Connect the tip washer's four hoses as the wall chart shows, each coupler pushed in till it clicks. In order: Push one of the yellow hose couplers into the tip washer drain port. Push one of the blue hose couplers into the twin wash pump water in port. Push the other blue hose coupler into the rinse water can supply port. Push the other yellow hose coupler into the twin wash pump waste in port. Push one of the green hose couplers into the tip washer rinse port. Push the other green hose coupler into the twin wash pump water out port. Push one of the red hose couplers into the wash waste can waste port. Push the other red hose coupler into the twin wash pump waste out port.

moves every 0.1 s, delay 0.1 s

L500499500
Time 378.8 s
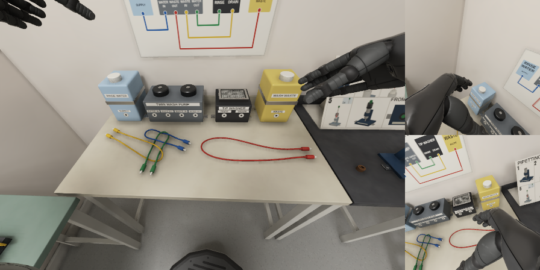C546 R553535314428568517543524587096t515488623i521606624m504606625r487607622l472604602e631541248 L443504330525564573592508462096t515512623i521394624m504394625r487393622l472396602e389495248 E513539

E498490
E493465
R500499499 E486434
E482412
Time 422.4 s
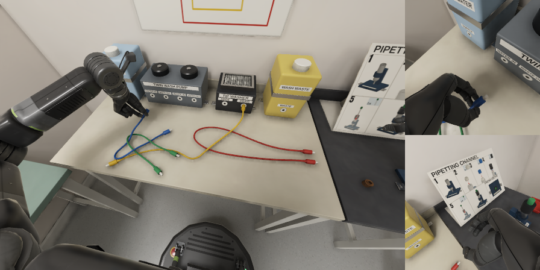C553 R613565305469577556593513534029t515525624i524569625m506569625r490541566l478539560e639547201 L440603356550586498581452465008t514465624i523440625m506445625r490458556l478459551e387564289 E512546

L487504519483480494500
L495505528488487495500
L501506535493493498500
L505505535
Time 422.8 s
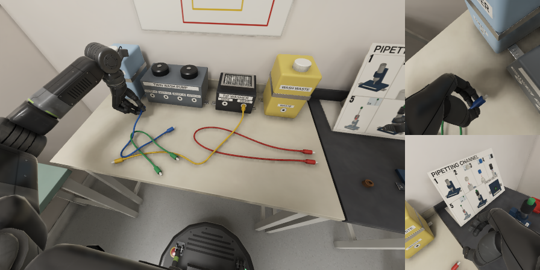C553 R613565305469577556593513534029t515525624i524569625m506569625r490541566l478539560e639547201 L437604366557582494581443490008t514465624i523440625m506445625r490458556l478459551e396565297 E512546

L505504528t503478492i498512496m500511495r500499500
L503502516t503475490i498513495m500512494
Lt503477491i498512496
Lt503481493i499511497m499510495
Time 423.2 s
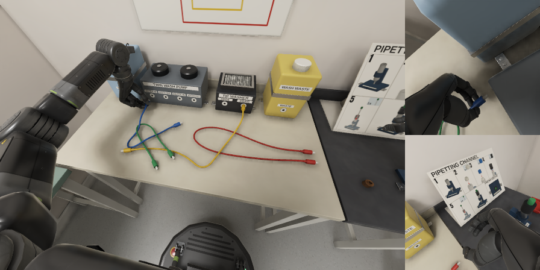C553 R613565305469577556593513534029t515525624i524569625m506569625r490541566l478539560e639547201 L438606374557582493582443491008t514465624i523440625m507445625r490457556l478459551e402565302 E512546

hold
Lt502480493
Li498511496
L500498502502503499500
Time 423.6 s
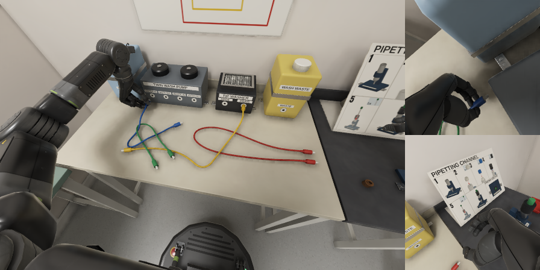C553 R613565305469577556593513534029t515525624i524569625m506569625r490541566l478539560e639547201 L438606374556582493582443491008t514466624i524440626m506445625r490457556l478459551e402565302 E512546

L502498506505507499500
L502498509507510498500
L503499510506510499500e500497501
L502498510504507499500
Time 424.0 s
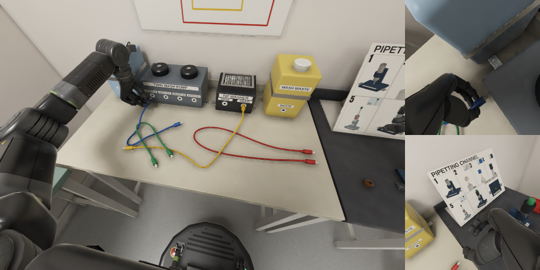C553 R613565305469577556593513534029t515525624i524569625m506569625r490541566l478539560e639547201 L439606377557582493579443478008t514466624i524441626m506445625r490457556l478459551e402565302 E512546

L502498509
L502499508
L501499507
L501499506
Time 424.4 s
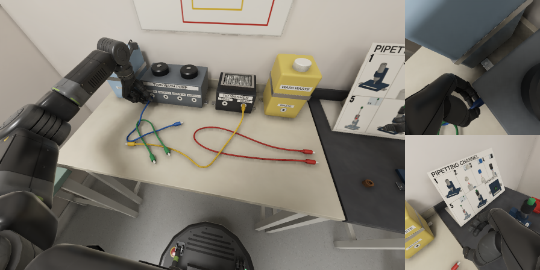C553 R613565305469577556593513534029t515525624i524569625m506569625r490541566l478539560e639547201 L440606380557582492578443475008t514466624i524441626m506445625r490457556l478459551e404564304 E512546

L501498506t503478492i498511496m499511495
L502498506t504475490i498512495m499512494
Lt505472489i498513495m499514493
Lt506471488i497514495
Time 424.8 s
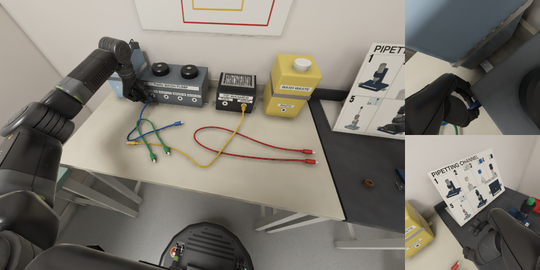C553 R613565305469576556593513534029t515525624i524569625m506569625r490541566l478539560e639547201 L440606382557582492578443476008t512466624i524441625m506445625r490457556l478459551e406564306 E512546

hold
hold
L503498504
L504498505
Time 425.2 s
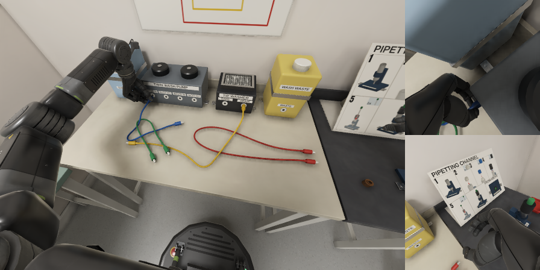C553 R613565305469577556593513534029t515525624i524569625m506569625r490541566l478539560e639547201 L440605382557582492579443476008t511466624i523441625m505445625r490457556l478459551e406564306 E512546

L505497506
L505497507
hold
hold
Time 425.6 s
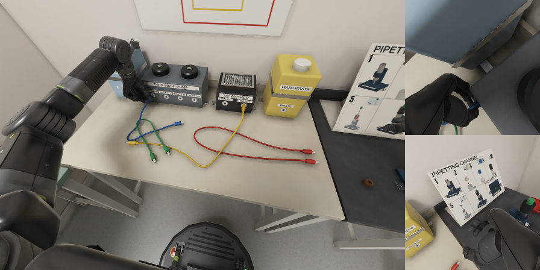C553 R613565305469576556593513534029t515525624i524569625m506569625r490541566l478539560e639547201 L440605382557582492579443476008t511466624i522441626m505445625r490457556l478459551e407563307 E512546

hold
L504498502
L504498498
L501498492500497499500
L499498486498495500500
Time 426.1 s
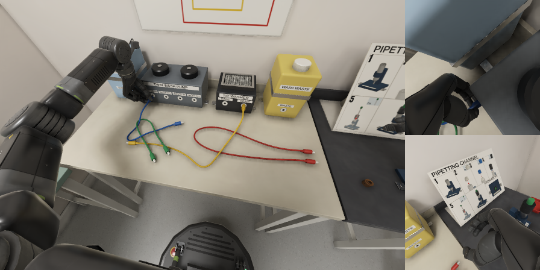C553 R613565305469577556593513534029t515525624i524569625m506569625r490541566l478539560e639547201 L440605381557582492579443476007t512465624i523440626m505445625r490457556l478459551e405564305 E512546

L496499482496492501500
L495499483495492501500t504478492i499512496m500511495
L495499487496492500500t504479493i499511496
L496499491497494500500
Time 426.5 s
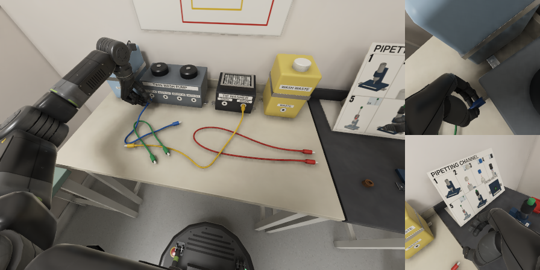C553 R613565305468577556593513534029t515525624i524569625m506569625r490541566l478539560e639547201 L439605375557582494581443487008t513466624i523441626m506445626r490457556l478459551e401565302 E512546

L498499495498497500500i498511496
hold
L500499499
hold
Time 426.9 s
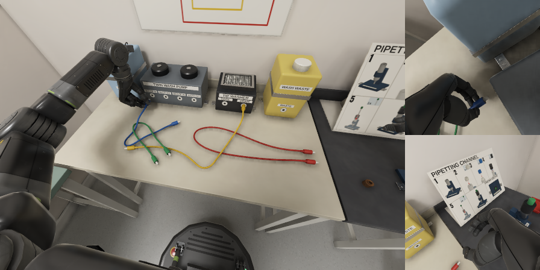C553 R613565305469577556593513534029t515525624i524569625m506569625r490541566l478539560e639547201 L439605373557582494581442491008t513466625i524441626m507445626r490457556l478459551e401565302 E512546

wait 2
L500499505501503500500
L501499510502505500500
L502499513502506500500
L502499511502505500500
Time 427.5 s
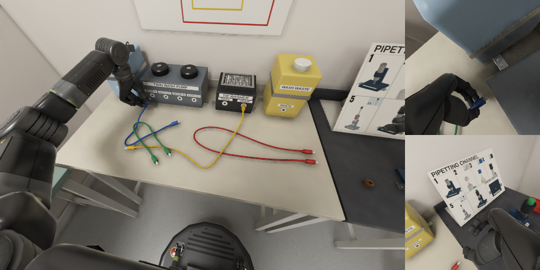C553 R613565305469577556593513534029t515525624i524569625m506569625r490541566l478539560e639547201 L439605376557582493581443487008t513466625i524441626m507445626r490457556l478459551e403564304 E512546

L501499510
L501498509
L501499508
L501499506
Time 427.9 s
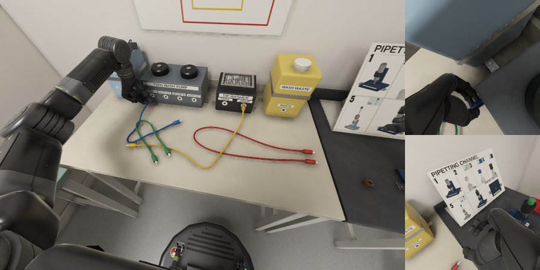C553 R613565305469577556593513534029t515525624i524569625m506569625r490541566l478539560e639547201 L439605380557582492580443483008t513466625i524441626m507445626r490457556l478459551e406564306 E512546

L501499505
L501498505t504476491i498512496m498513494
Lt505473490i498513495m498514493
Lt506471488i498514494m498515492
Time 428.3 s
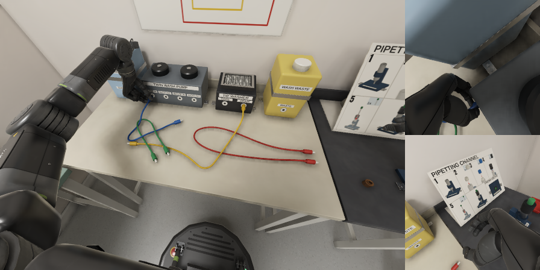C553 R613565305469577556593513534029t515525624i524569625m506569625r490541566l478539560e639547201 L440605382557582492580443483008t512466625i524441626m506445626r490457556l478459551e408563307 E512546

Lt506469487i497515494m499516491
hold
hold
hold
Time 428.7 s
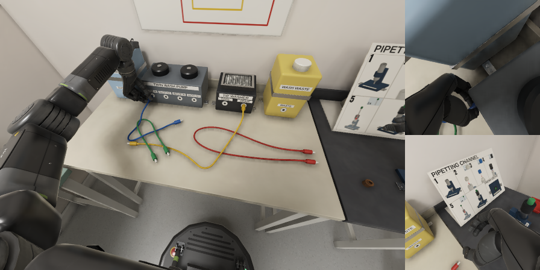C553 R613565305469577556593513534029t515525624i524569625m506569625r490541566l478539560e639547201 L440605382557582492580443484005t510464624i523442625m509446626r490457556l478459551e408563307 E512546

L503497504t509468486i497516494m496516492
L505497506t509467484i497517493m496517491
L506496507t510466484
L506496508m499517490
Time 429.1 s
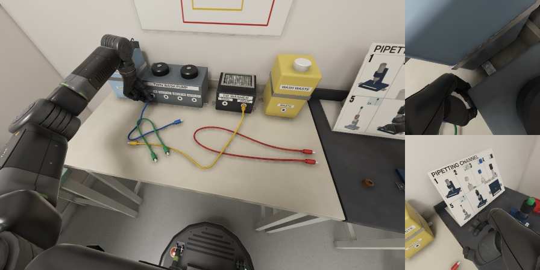C553 R613565305469577556593513534029t515525624i524569625m506569625r490541566l478539560e639547201 L440605383556582492581443484004t507464624i523443626m505447626r490457556l478459551e410563308 E512546

L507496509
L509496510
L510495512
L511495514
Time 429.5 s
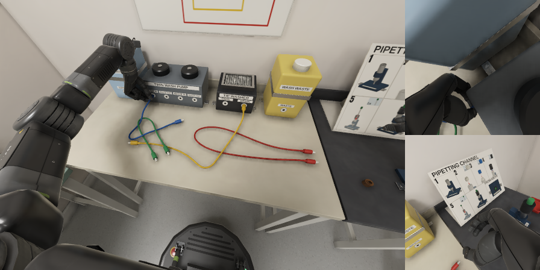C553 R613565305469576556593513534029t515525624i524569625m506569625r490541566l478539560e639547202 L441605384556582491581443485004t507464624i523443626m507447626r490457556l478459551e412563310 E512546

L512494515
L513494514
hold
hold
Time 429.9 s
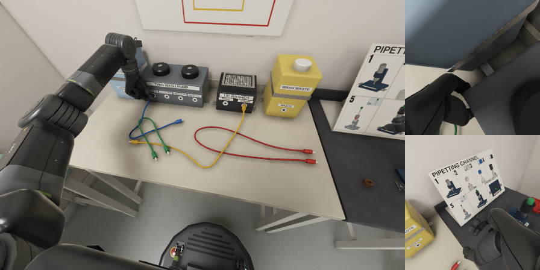C553 R614565305469576556593513534029t515525624i524569625m506569625r490541566l478539560e640547202 L441605385555583490581444486004t506462623i523442626m507445626r490457556l478459551e415562311 E512546

hold
L508495506
L503496500
L500498497
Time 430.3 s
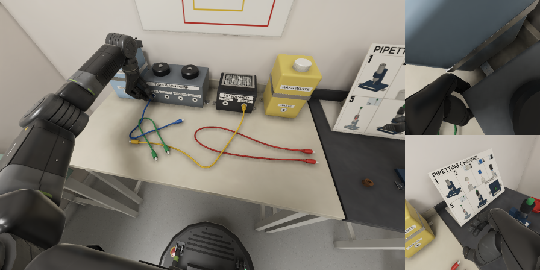C553 R614565305469577556593513534029t515525624i524569625m506569625r490541566l478539560e640547202 L441605385556583491581444485003t507462623i523442626m507445626r490457556l478459551e413563310 E512546

L499498495e487500493
L500498496
hold
L501498497
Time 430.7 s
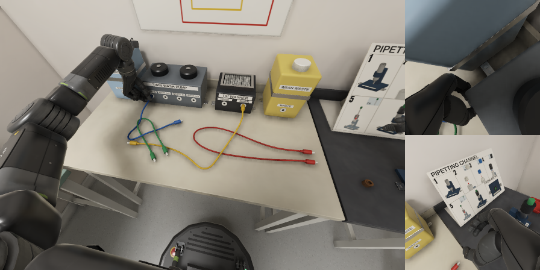C553 R613565305469577556593513534029t515525624i524569625m506569625r490541566l478539560e639547200 L439605383556582493581443484003t508462623i524442626m508446626r490457556l478459551e408563307 E512546

hold
hold
L499498498500500500500 B500500500
L499498498
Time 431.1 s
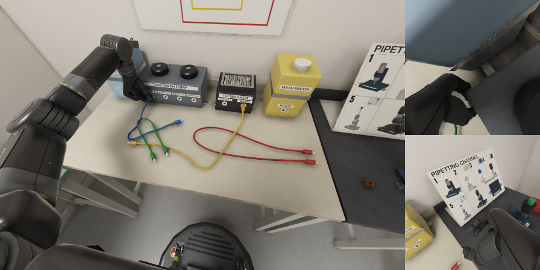C553 R613565305469577556593513534029t515525624i524569625m506569625r490541566l478539560e639547200 L440605382557582493580443484003t509462623i524442626m508446626r490457556l478459551e408563307 E512546

hold
hold
Lt510469486m497517491l500500501
Lt508483493i498508496m498507495r500502502l501501502
Lt507502499i499496499m499493498r500502507l501502505
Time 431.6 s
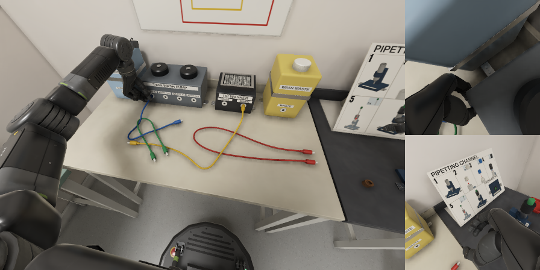C553 R613565305469577556593513534029t515525624i524569625m506569625r490541566l478539560e639547200 L439605383557582493581443484004t508463623i524442626m506446626r490457556l478459551e408563307 E512546

Lt507512501i500490500m500486499r500502506l501502507
Lt506514501i500489500m500485500l500501506
Lt505513501m500491501r500500502
Lt501504500i500497500r500500502l500500502
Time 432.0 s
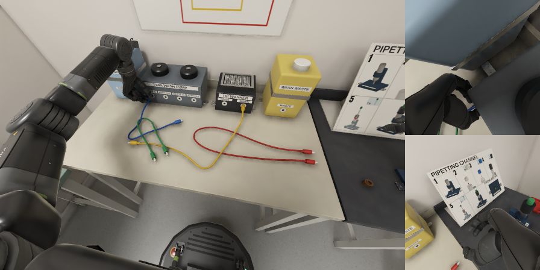C553 R613565305469577556593513534029t515525624i524569625m506569625r490541566l478539560e639547201 L439605383557582493581443484027t515474624i524432625m506432625r490460563l479461558e408563307 E512546

Lt499500500i500501500r500500502
L497496497i500501500m500501500r500500502
L491488493501501500500r500500502
L486482488505503502500
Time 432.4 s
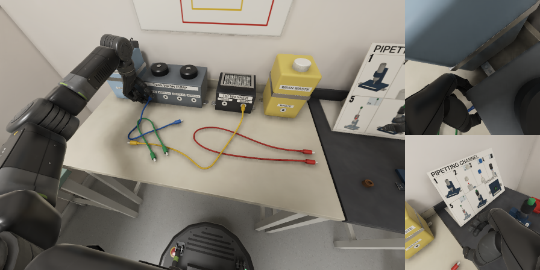C553 R613565305468577556593513534029t515525624i524569625m506569625r490541566l478539560e639547201 L439605382557582493581443484029t515476624i524431625m506431625r490460565l479461559e407562306 E512546

L488481485514507505500
L494485483521511509500
L501488480525515512500
L506491477525517513500
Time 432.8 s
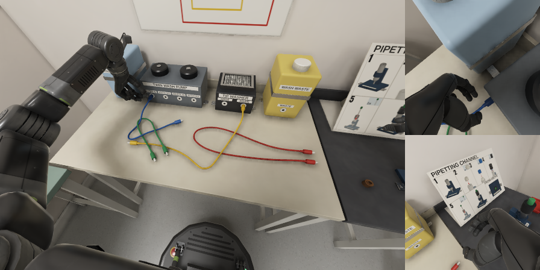C553 R613565305468577556593513534029t515525624i524569625m506569625r490541566l478539560e639547201 L435599377549587504582455465029t515476624i524431625m506432625r490460566l479461559e394562297 E512546

L508494475524519514500
L509495474523520515500
L509496474521521516500
L509496473519522517500
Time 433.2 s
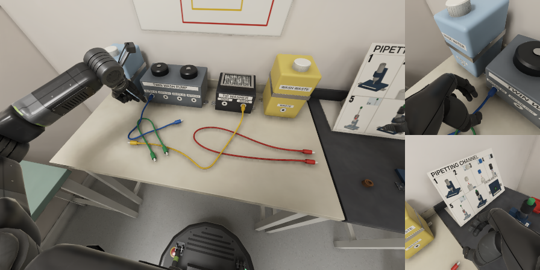C553 R613565305468577556593513534029t515525624i524569625m506569625r490541566l478539560e639547201 L438597369534591522575487435029t515476624i524431625m506432625r490460566l479461559e384562285 E512546

L509498473517523517500
L509498473515524518500
L509500473513525518500
L509499472511526519500
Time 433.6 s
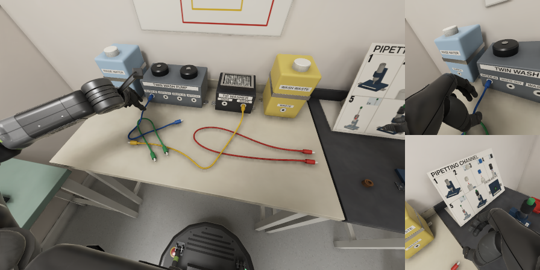C553 R613565305468577556593513534029t515525624i524569625m506569625r490541566l478539560e639547201 L441596359521592534551519416029t515476624i524431625m506432625r490460566l479461559e377560276 E512546

L508500472508526519500
L509499472505527518500
L509499472502528517500
L508499472499529517500
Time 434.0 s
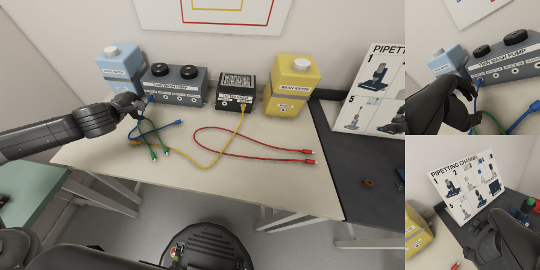C553 R613565305469577556593513534029t515525624i524569625m506569625r490541566l478539560e639547201 L444596349511592538512536408029t515476624i524431625m506432625r490460566l479461559e372555266 E512546

L508499472496530516500
L508499474494530514500
L508500474491531511500
L507502475489531509500
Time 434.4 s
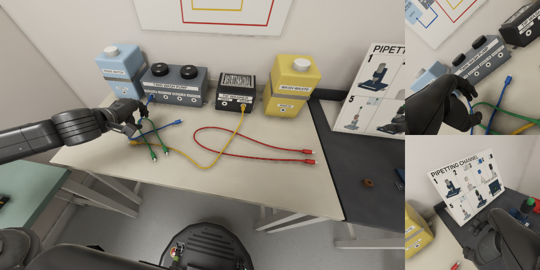C553 R613565305469577556593513534029t515525624i524569625m506569625r490541566l478539560e639547201 L447596338505595529469529410029t515476624i524431625m506432625r490460566l479461559e370549259 E512546

L507504476487530507500
L507505478486530505500
L507508479484530502500
L506509481483528500500
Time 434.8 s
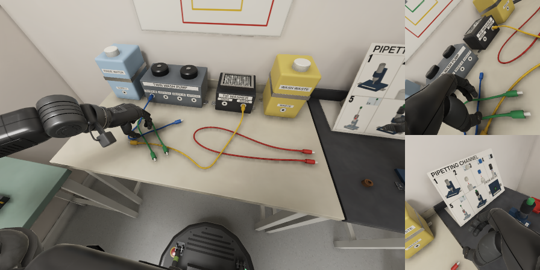C553 R613565305469577556593513534029t515525624i524569625m506569625r490541566l478539560e639547201 L449598328504599511433511426029t515476624i524431625m506432625r490460566l479461559e369548258 E512546

L505510485485524498500
L505510488488519497500
L504511489492512498500
L503510490
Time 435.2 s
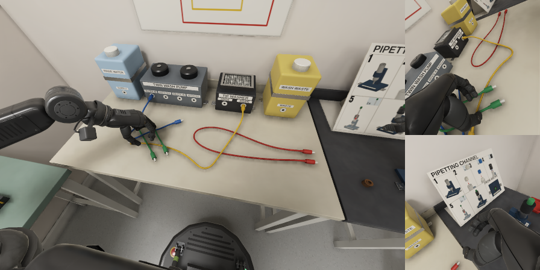C553 R613565305469577556593513534029t515525624i524569625m506569625r490541566l478539560e639547201 L452602321507599491415501448029t515476624i524431625m506432625r490460566l479461559e371551262 E512546

L501506493
hold
hold
hold
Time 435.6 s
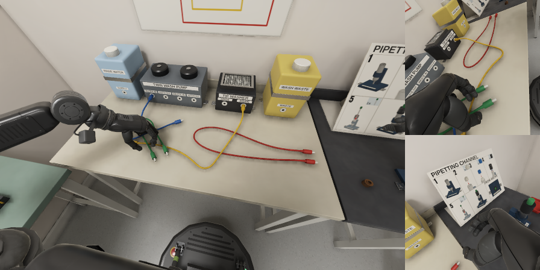C553 R613565305469577556593513534029t515525624i524569625m506569625r490541566l478539560e639547201 L452604319507599489413500450029t515476624i524431625m506432625r490460566l479461559e371551262 E512546

hold
hold
hold
L501500501
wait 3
L502504499502501501500
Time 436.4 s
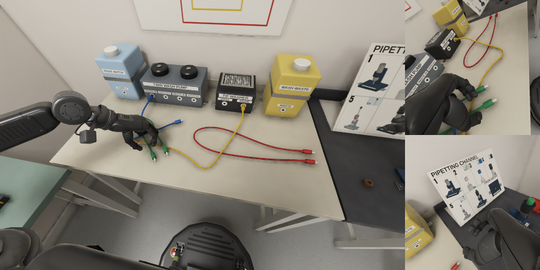C553 R613565305469577556593513534029t515525624i524569625m506569625r490541566l478539560e639547201 L452604319507599489413500450029t515476624i524431625m506432625r490460566l479461559e371551262 E512546

L504509497505501503500
L506514495508501504500
L506515495509500505500
L504515496
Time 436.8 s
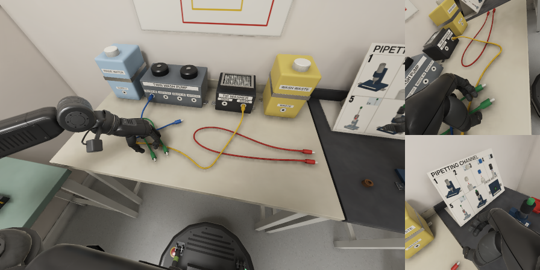C553 R613565305469577556593513534029t515525624i524569625m506569625r490541566l478539560e639547201 L454609318502600497413500451029t515476624i524431625m506432625r490460566l479461559e371551262 E512546

L502513498503500502500
L501510499
L501508499
hold
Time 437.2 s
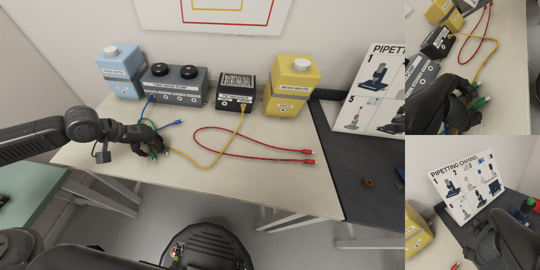C553 R613565305469577556593513534029t515525624i524569625m506569625r490541566l478539560e639547201 L455613318500600500413500451029t515476624i524431625m506432625r490460566l479461559e371552262 E512546

L500502500
hold
Lt500496500i500505500m500505500
hold
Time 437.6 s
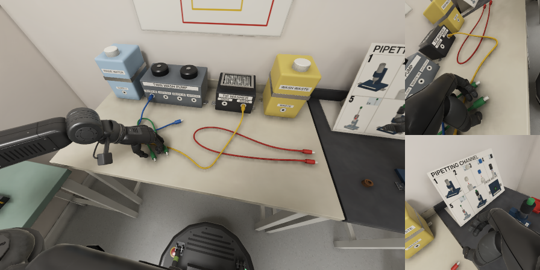C553 R613565305469577556593513534029t515525624i524569625m506569625r490541566l478539560e639547201 L455614318500600500413500451027t515475624i524432625m506432625r490460566l479461559e371553262 E512546

Lt500496500i500505500m500505500
Lt500496500i500505500m500505500
Li500505500m500505500
Lt500497500i500505500m500505500
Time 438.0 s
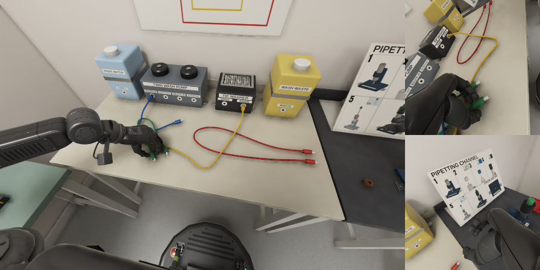C553 R613565305469577556593513534029t515525624i524569625m506569625r490541566l478539560e639547201 L455614318500600500413500451015t515470624i524439625m506439625r490460566l479461559e371553262 E512546

Lt500496500i500505500m500505500
Lm500505500
Lt500501500i500500499m500505500
Lt500499500i499502500m500501500
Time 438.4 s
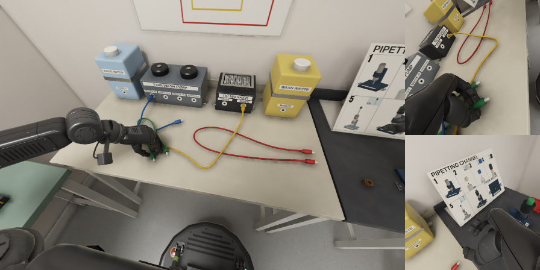C553 R613565305469577556593513534029t515525624i524569625m506569625r490541566l478539560e639547201 L455614318500600500413500451011t515469625i524441626m506445626r490460566l479461559e371553262 E512546

Lt501488497i499508498m499505497r500500499l500500499
Lt502476492i498513496m499509495r500500497l501500497
Lt503470488i497516494m499513493
Lt504470488r500500497
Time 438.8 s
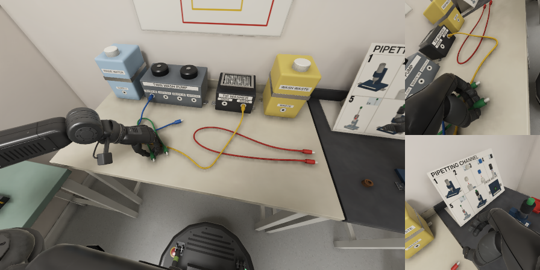C553 R613565305469577556593513534029t515525624i524569625m506569625r490541566l478539560e639547201 L455614318500600500413500451008t515467624i524443626m506445625r490460564l479461557e371553262 E512546

Lm499513493r500500497l501500498
Li496516493m499513493l500500498
Lt504471488m499514493r500500497l500500498
Li497517493r500500497l500500498
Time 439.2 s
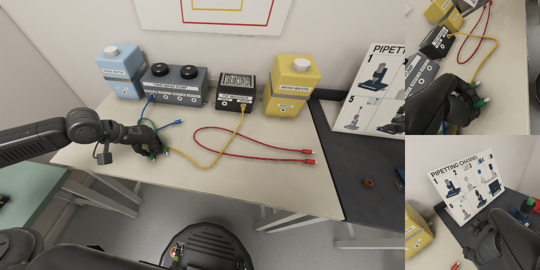C553 R613565305469577556593513534029t515525624i524569625m506569625r490541566l478539560e639547201 L454614318500600500413500451007t515467624i523443626m507446625r490460561l479461555e371553262 E512546

hold
L500498501t504470487r500499497l500499498
L500487500
L502473501
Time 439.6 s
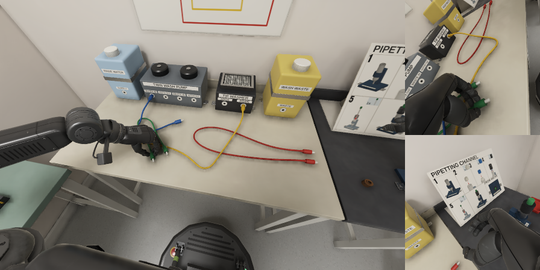C553 R613565305469577556593513534029t515525624i524569625m506569625r490541566l478539560e639547201 L455613317500600499413500451007t514467624i526444626m507446625r490459557l479460552e371552262 E512546

L508456502r499499499l500499499
L516446504e504499515
L525439506
L531440507500499499500t504469487m498515492r500498499l500499499
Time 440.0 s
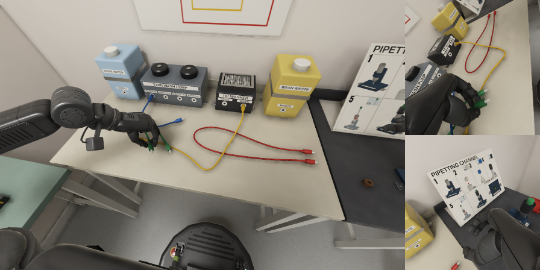C553 R613565305469577556593513534029t515525624i524569625m506569625r490541566l478539560e639547201 L460594319500600500413500451007t514467624i526444626m507446626r490458557l478459552e372552267 E512546

L537452508501495498500
L540468508502489497500
L539482508504482496500
L535491507505476494500
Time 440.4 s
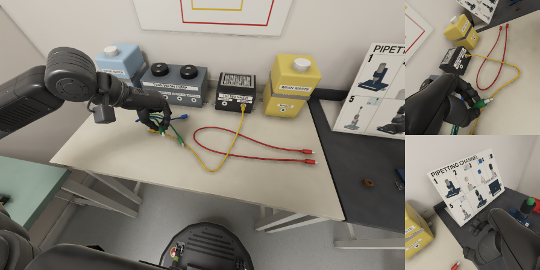C553 R613565305469577556593513534029t515525624i524569625m506569625r490541566l478539560e639547201 L474580322503600503420504440007t514467624i526445626m506446626r490457556l478458551e381554283 E512546

L532497506505473492500
L531499505504472491500e527506531
L531499505503472491500e534506535
L531499506502472490500
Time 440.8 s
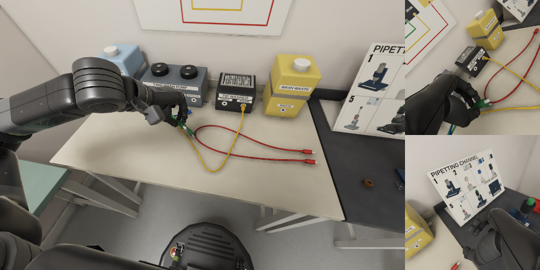C553 R613565305469577556593513534029t515525624i524569625m506569625r490541566l478539560e639547201 L487579325511599511447515416007t514467624i526445626m506446626r490457556l478458551e392557296 E512546

L531499506500473490500
L532499506499473489500
L532500506497473489500
L531500506496473489500e555505527
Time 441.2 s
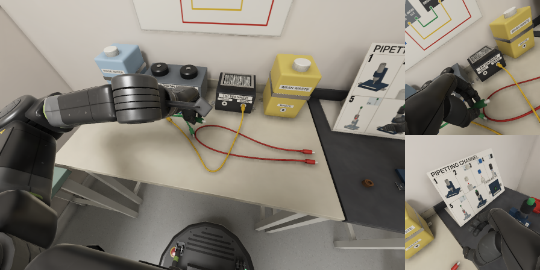C553 R613565305469577556593513534029t515525624i524569625m506569625r490541566l478539560e639547201 L499579327520597516482519403006t513467624i526445626m506446626r490457556l478458551e410560309 E512546

L530500506495473490500e552495523
L530500506494473490500e548485520
L530500506492474489500e546479515
L531501506491475489500e542478512
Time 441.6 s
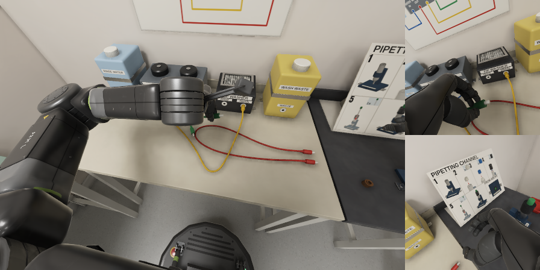C553 R613565305469577556593513534029t515525624i524569625m506569625r490541566l478539560e639547201 L511579330528594517519512403004t511465624i525446625m506446626r490457556l478458551e428556316 E512546

L530501506490475489500t506472488e540478509
L529503506489475490500t504482492i497508497e537480507
L526506506488476490500e533483504
L517505505491484493500e521489502
